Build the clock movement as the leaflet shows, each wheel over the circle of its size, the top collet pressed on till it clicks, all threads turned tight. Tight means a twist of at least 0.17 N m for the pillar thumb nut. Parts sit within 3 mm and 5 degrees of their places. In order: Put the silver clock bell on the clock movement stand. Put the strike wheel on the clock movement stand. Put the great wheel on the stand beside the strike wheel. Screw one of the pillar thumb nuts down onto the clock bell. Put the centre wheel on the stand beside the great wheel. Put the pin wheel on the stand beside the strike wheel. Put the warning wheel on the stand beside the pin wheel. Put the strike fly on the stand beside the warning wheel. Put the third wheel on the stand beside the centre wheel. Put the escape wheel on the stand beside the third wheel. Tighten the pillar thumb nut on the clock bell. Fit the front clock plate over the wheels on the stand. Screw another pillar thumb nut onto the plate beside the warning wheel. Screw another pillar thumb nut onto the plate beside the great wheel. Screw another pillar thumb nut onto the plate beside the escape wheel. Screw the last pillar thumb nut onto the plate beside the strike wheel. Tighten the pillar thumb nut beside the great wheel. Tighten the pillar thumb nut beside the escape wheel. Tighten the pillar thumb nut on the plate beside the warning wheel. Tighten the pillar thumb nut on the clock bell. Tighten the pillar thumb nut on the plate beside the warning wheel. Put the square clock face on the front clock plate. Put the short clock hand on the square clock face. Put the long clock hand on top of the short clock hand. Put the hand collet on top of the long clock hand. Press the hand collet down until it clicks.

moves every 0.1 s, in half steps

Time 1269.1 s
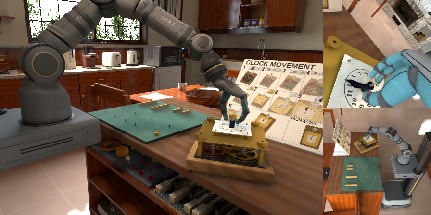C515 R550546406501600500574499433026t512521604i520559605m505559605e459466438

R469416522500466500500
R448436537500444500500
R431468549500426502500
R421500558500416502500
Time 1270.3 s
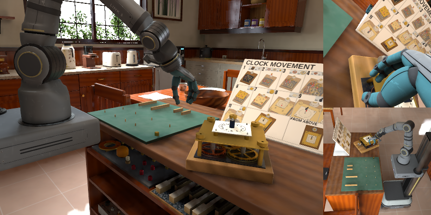C515 R516541430500600499587501549028t512520604i520560605m505560605e432448415

R418520566504406501500
R418528566504408501500
R419542562504410501500
R435574550502428502500
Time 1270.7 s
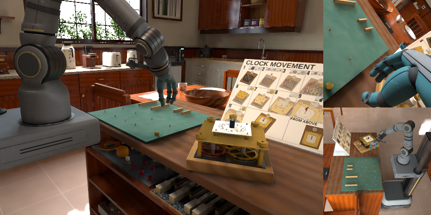C515 R505544439501600499558500581028t512520604i520560605m505560605e432448415

R453602534502448502500
R475606521500470502500
R488590511
R495556503
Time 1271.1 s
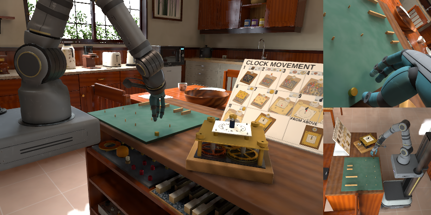C515 R498558445500600500532500595028t512520604i520560605m505560605e444452413

R498528500
R500510500
hold
hold
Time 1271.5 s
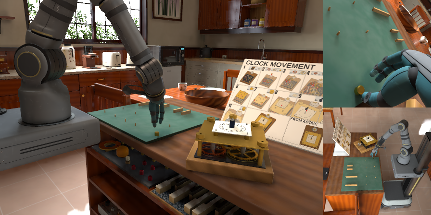C515 R497564445500600499531501595028t512520604i520560605m505560605e447453413

hold
hold
R502512500
R504524501
R504534501
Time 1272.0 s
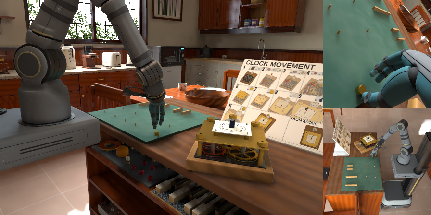C515 R497565445500600500531501595028t512520604i520560605m505560605e448454413

R502538500
R500536500
R500532500
hold
